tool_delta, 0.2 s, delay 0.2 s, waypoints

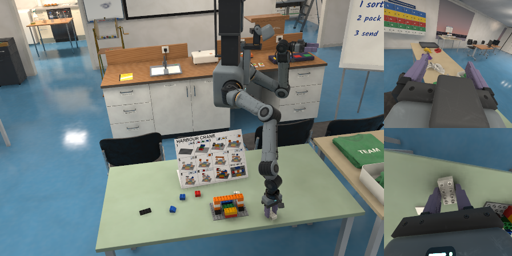R 341 1235 1213, 0 100 0, -89 0 -45, 37. L 748 592 1972, 91 -2 -42, -42 -3 -91, 94. Base. Camera 2014, -3 50 87, 100 6 0

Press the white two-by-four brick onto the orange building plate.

R500500500500499501463 L500500500 B500500500
